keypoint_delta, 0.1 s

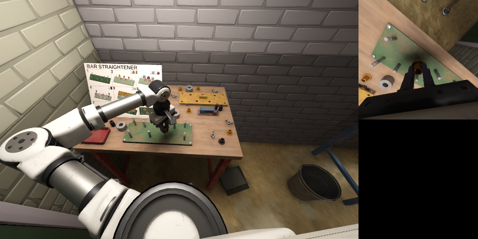R -72 529 398, 0 100 0, -68 0 -73, 20. Base. Camera 629, 0 76 65, 100 0 0

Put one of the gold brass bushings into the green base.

R499503500487499485514499514
